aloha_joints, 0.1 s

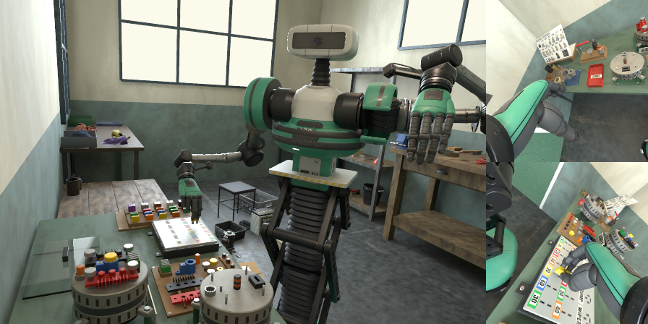R joints -36 17 38 120 75 -83 -76, 228 -350 77, 6 8 -100, 58 81 10, 2, tips 15 38 123, 24 55 125, 6 55 125, -10 42 56, -22 42 51. L joints 71 96 -41 130 88 -79 37, 379 330 439, 0 0 -100, -100 0 0, 96, tips 15 12 123, 21 -106 124, 4 -106 125, -13 -107 122, -28 -104 102. Torso joints 349. Base. Camera 1162 345 554, -86 -46 -22, -49 87 6
[1.238, 1.679, -0.724, 2.272, 1.534, -1.385, 0.640, 1.00, 0.015, 0.012, 0.123, 0.021, -0.106, 0.124, 0.004, -0.106, 0.125, -0.013, -0.107, 0.122, -0.028, -0.104, 0.102, -0.635, 0.294, 0.658, 2.094, 1.314, -1.452, -1.334, 0.02, 0.015, 0.038, 0.123, 0.024, 0.055, 0.125, 0.006, 0.055, 0.125, -0.010, 0.042, 0.056, -0.022, 0.042, 0.051, 0.349, 0.000, 0.000, 0.000]

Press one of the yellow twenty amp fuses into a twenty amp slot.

[1.238, 1.679, -0.724, 2.272, 1.534, -1.385, 0.641, 1.00, 0.015, 0.012, 0.123, 0.021, -0.106, 0.124, 0.004, -0.106, 0.125, -0.013, -0.107, 0.122, -0.028, -0.104, 0.102, -0.632, 0.292, 0.647, 2.078, 1.307, -1.442, -1.348, 0.00, 0.023, 0.084, 0.092, 0.018, 0.029, 0.111, 0.005, 0.032, 0.110, -0.010, 0.041, 0.057, -0.022, 0.042, 0.051, 0.349, 0.000, 0.000, 0.000]
